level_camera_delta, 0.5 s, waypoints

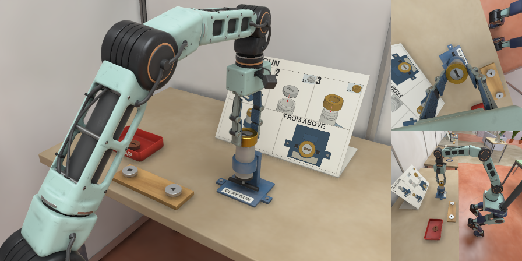R 117 486 876, 0 100 0, -74 0 -68, 58. Base. Camera 672, -1 48 88, 100 2 0

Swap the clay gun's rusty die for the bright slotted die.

R500501500499623500491 B500500500
